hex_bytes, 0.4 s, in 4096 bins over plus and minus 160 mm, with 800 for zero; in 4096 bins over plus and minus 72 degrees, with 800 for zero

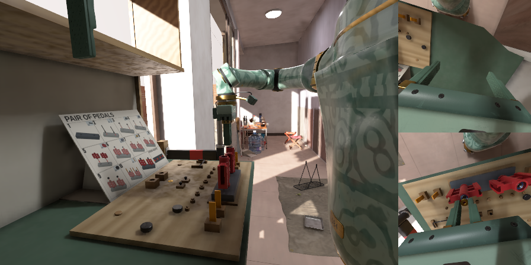R 91 128 709, 0 100 0, -27 0 -96, 17. L -126 -63 164, 0 100 0, -24 0 -97, 110. Base. Camera 1078, -1 13 99, 100 5 0

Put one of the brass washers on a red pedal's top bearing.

850807845800800800DDB800800800800800800000800800800
